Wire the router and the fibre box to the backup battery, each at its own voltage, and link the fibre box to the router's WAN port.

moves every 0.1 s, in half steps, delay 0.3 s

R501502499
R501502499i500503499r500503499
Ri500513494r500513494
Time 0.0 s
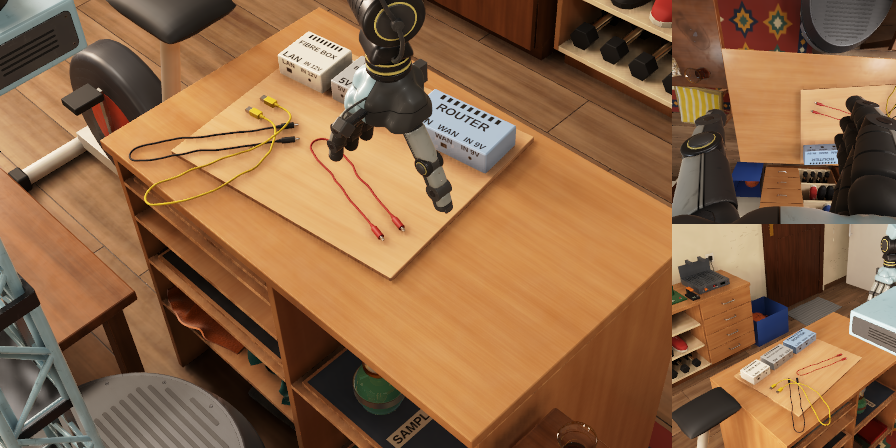C547 R494764516500600500432500573152t500408676i530590678m500590678r470590678e454587506

Ri500520490r500520490
Ri500528482r500528482
Ri500522485r500522485
Ri500515489r500515489
Ri500508494r500508494
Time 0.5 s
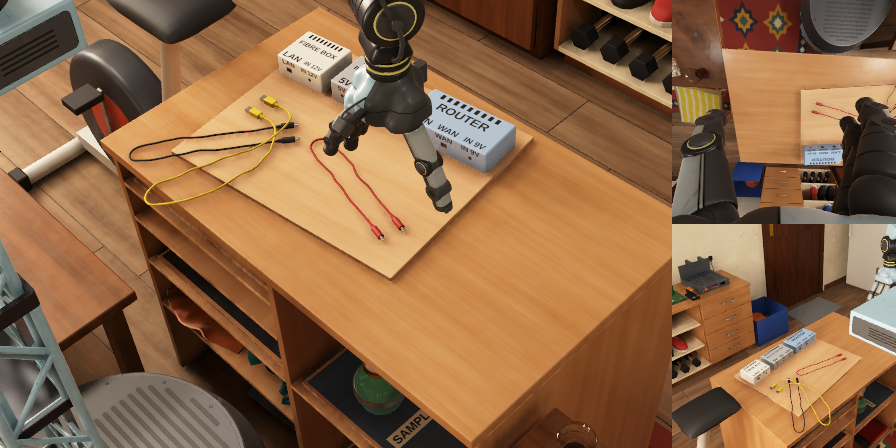C547 R494764516500600500432500573152t500408676i530605672m500590678r470605672e454587506

hold
hold
R500504503500506500500t500504500m500497500
R498506513501518501500t500507500m500493500
R495508524501530501500t500510500m500490500
R494510534501540501500t500511500m500489500
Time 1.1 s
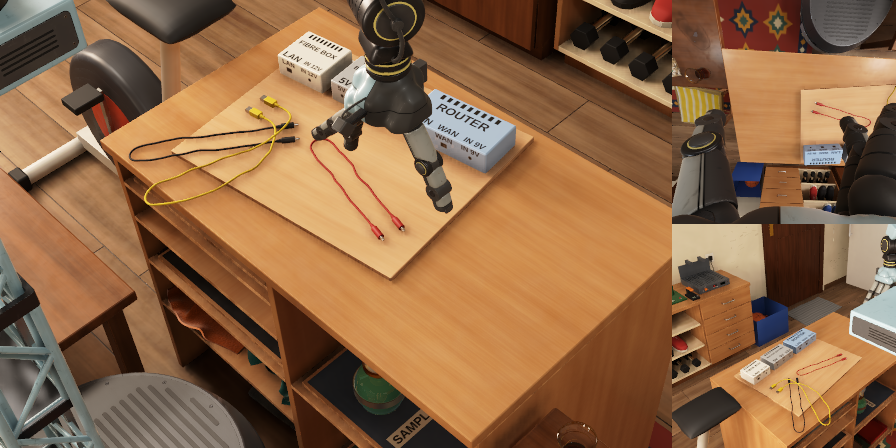C547 R494764516500600500432500573152t500407676i530624658m500590678r470624658e454587506

R491512542500550500500t500510499m500490499
R490512549501558501500t500508499m500489499
R488512554503562500500t500507499m500489499
R487514552503562500500t500506500m500489500
R487514552501562501500t500507500m500489500
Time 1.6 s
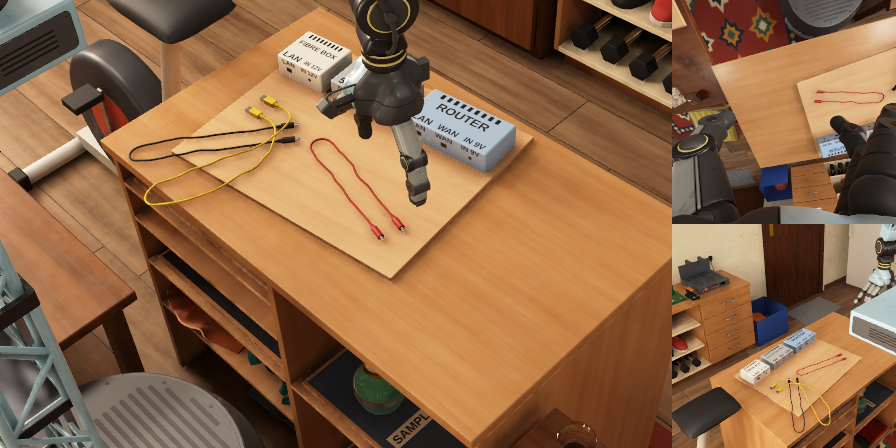C547 R492766524500600501460499592129t500422676i530624658m500575678r470624658e455588514

R487514555501562501500t500507500m500489500
R488514554503562500500t500508500m500489500
R488514554503562500500t500509500m500488500
R490512552501562499500t500509500m500488498
R488512554501562499500t500509500m500488492
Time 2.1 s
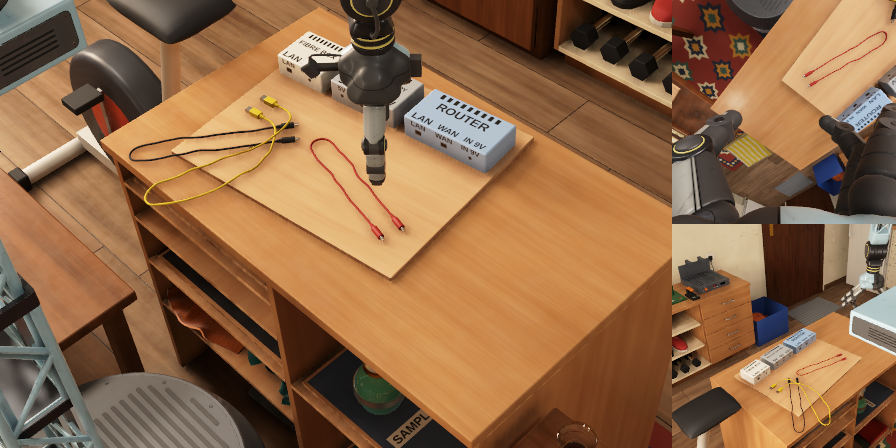C547 R489768538500600502515498599104t500431676i530624658m500558678r470624658e457589529

R487512555501562499500t500509500m500488488
R487512549503560500500t500509500m500489485
R488512545503554500500t500509500m500490489
R491512539501546499500t500509497m500490494
R494510534501536499500t500511492m500490498
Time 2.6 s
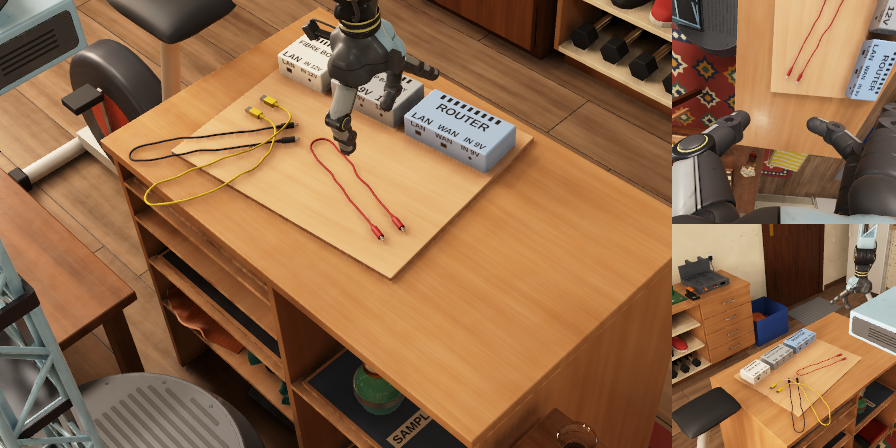C547 R486771552503600503565496576073t500442676i530624658m500539669r470624658e456590544

R494508525501528499500t500512487m500490499
R497504514500518500500t500511484m500495500
R499502504500508500500t500510488m500496500
Rt500509493
Rt500507498m500498500
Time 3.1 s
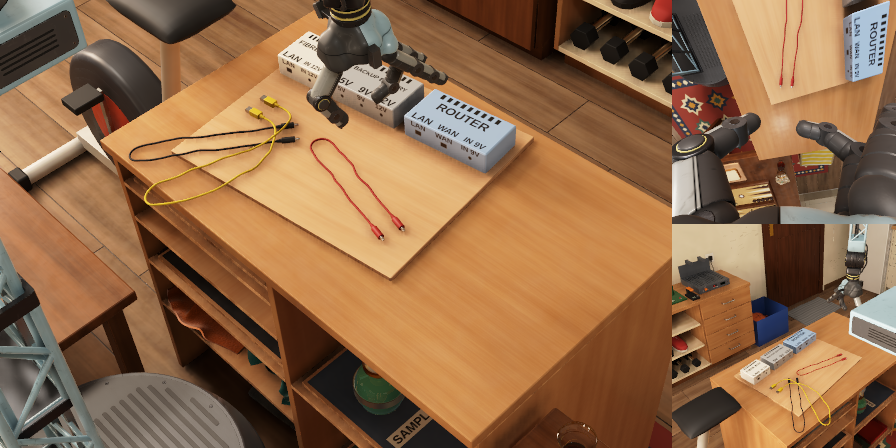C547 R483773561505600503587495549042t500459667i530624658m500524660r470624658e455592554

Rt500506500
Rt500506501
Rt500506501
R503504497
Rt500499500m500499500
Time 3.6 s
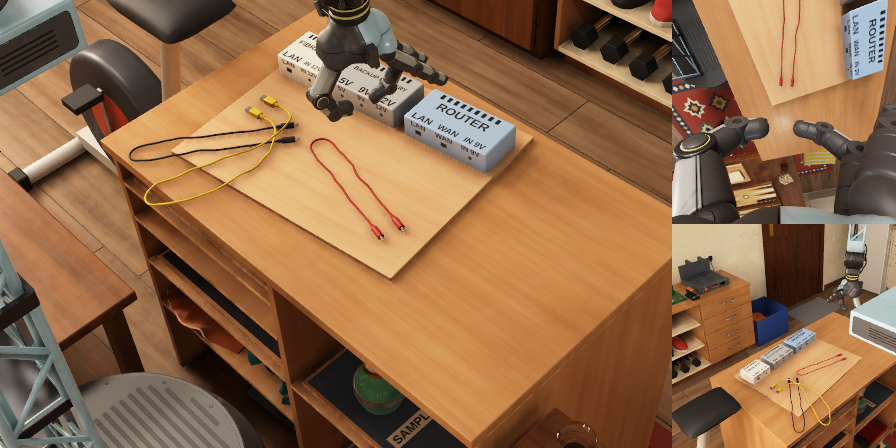C547 R483773562505600502588495547028t500470657i530624658m500521660r470624658e455592555

Rt500502499i500499500m500494498r500499500
Rt500501500i500501499m500499500r500501499
Rt500502499m500498499
R501502496t500502500i500505496m500503501r500505496
hold
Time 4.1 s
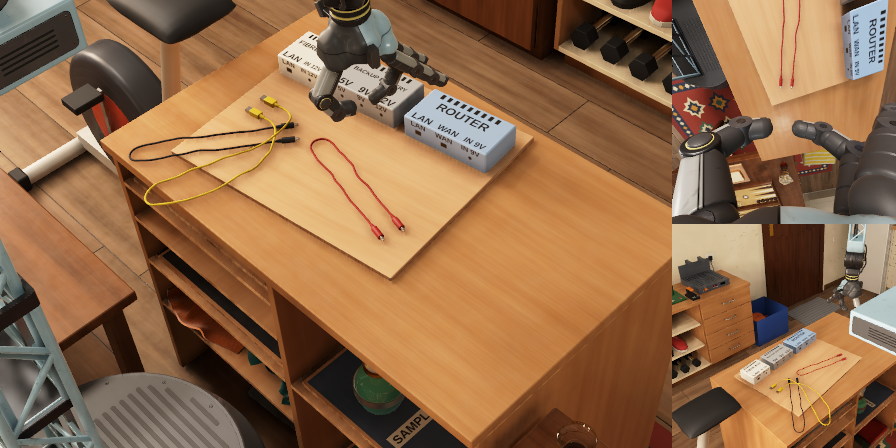C547 R484774562505600502588495547021t500474658i530622660m500519659r470622660e455592555

R500508497i500502498r500502498
R501516499e493512515
R501526499e491522517
R501536499e491532514
R501544499e496538510
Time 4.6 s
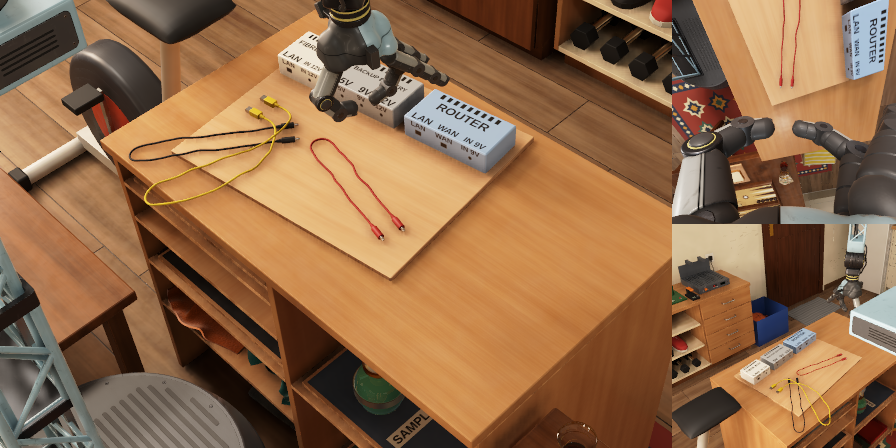C547 R483774561505600502588495547021t500476658i530625657m500521660r470625657e455592555

R500554497e500548508
R501554499e500548508
R501550499e497544508
R501548499e497542508
R500544497e494540508
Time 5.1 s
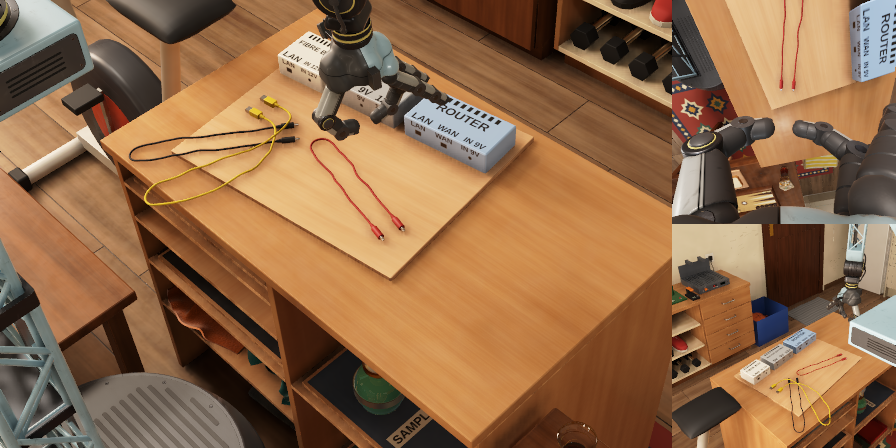C547 R483785561505600502588495547021t500476658i530625657m500521660r470625657e456602555

R500544497e494538508
R500542497e493538510
R501544499e496540510
R501544499e496540510
R501544499e494538508
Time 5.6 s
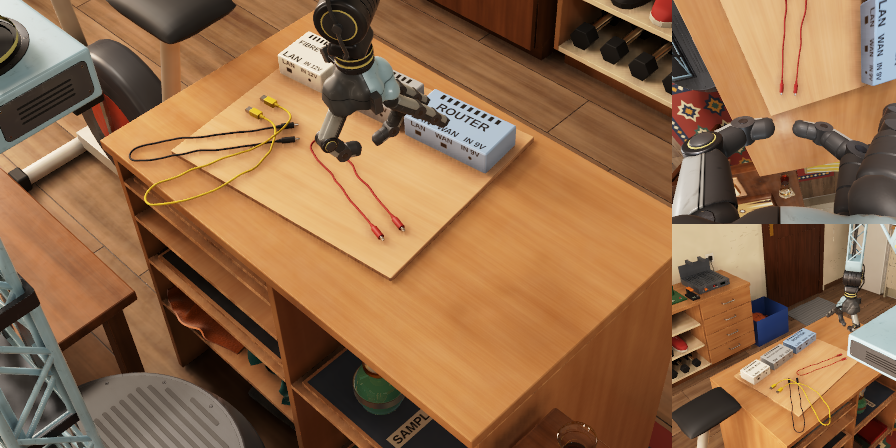C547 R484796561505600502588495547021t500476658i530625657m500521660r470625657e456614555

R500542497e493538510
R500544497e494540508
R501544499e493540510
R501546499e493542510
R503546497e493542510
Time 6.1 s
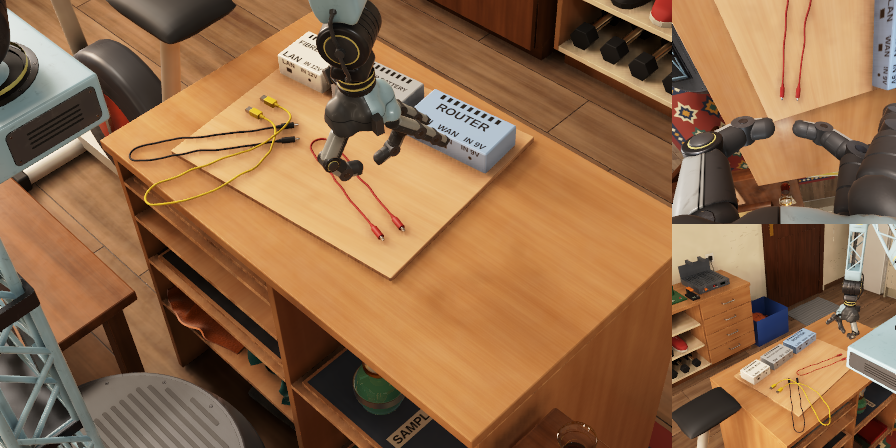C547 R483807561505600502588495547021t500476658i530625657m500521660r470625657e456624555

R500550497e496544510
R501548499e496544510
R501548499e496542510
R501546499e494540508
R500548497e494542508
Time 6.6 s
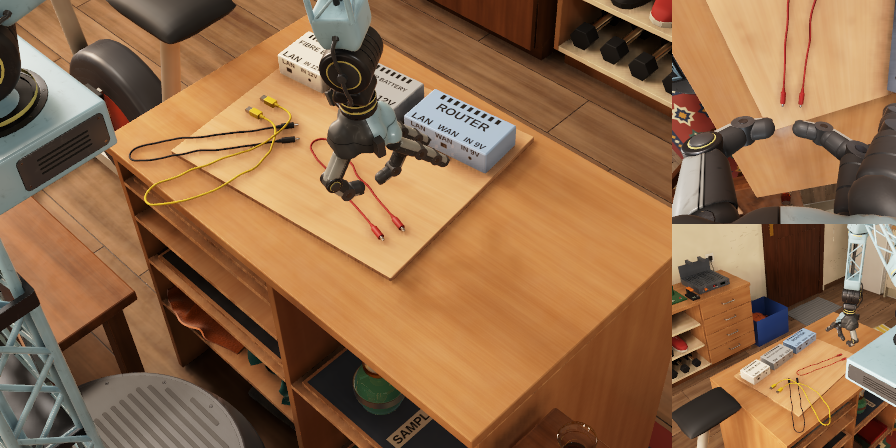C547 R484819561505600502588495547021t500476658i530625657m500521660r470625657e456636555

R500546497e494542508
R501546499e494540508
R501540499e491536508
R501532499e486530511
R501522499e489518511
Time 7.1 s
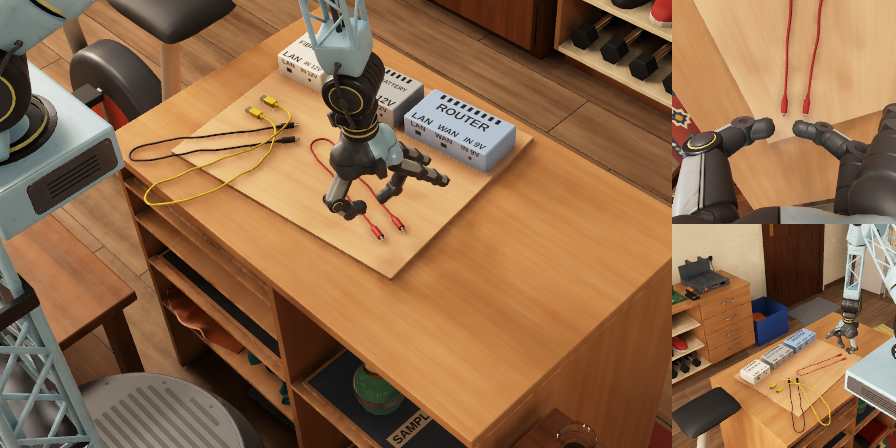C547 R484830561505600502588495547021t500476658i530625657m500521660r470625657e456647555

Re491508511
hold
hold
hold
R499514499
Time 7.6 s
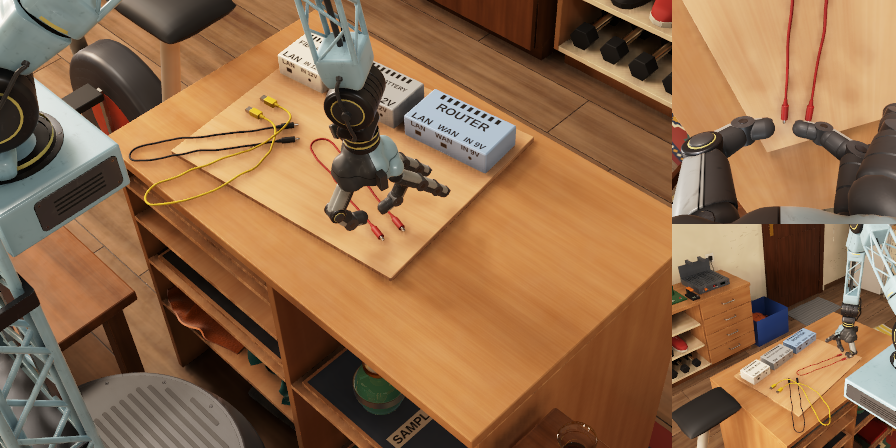C547 R484836561505600502588495547021t500476658i530625657m500521660r470625657e454654556

R500522497
R500520497
R503510497
hold
R501504499
hold
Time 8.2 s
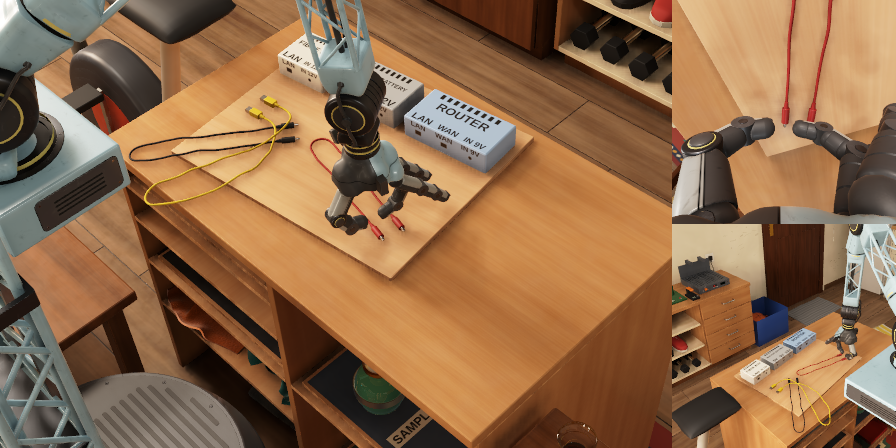C547 R484839561505600502588495547021t500476658i530625657m500521660r470625657e456657555

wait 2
R501514499
R503524500500502500500
R506530500
R506526500
R503518500
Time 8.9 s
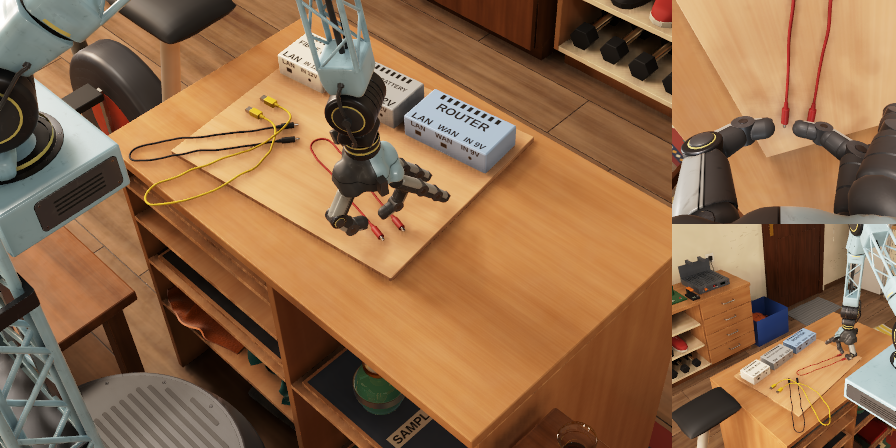C547 R484839562505600502588495547021t500476658i530625657m500521660r470625657e457658555

hold
hold
hold
R500504497
R500508497
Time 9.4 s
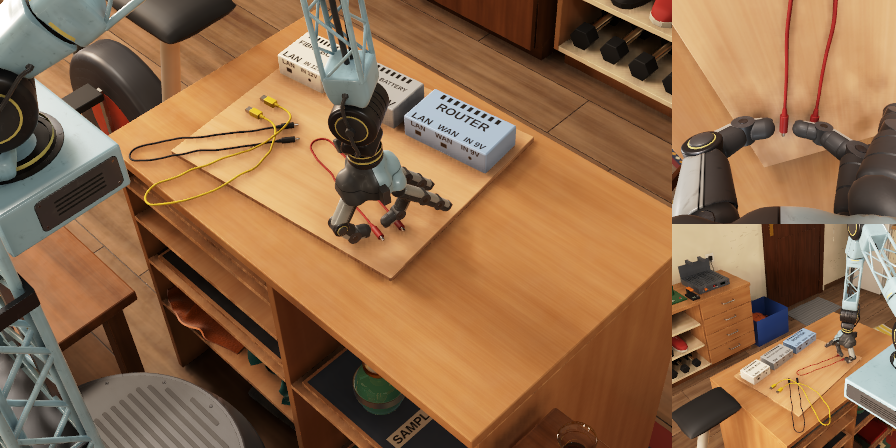C547 R485844562505600502588495546021t500476658i530625657m500521660r470625657e460662555

R501512499
R501514499
R501516499
R499516499
R500502497
R500500497
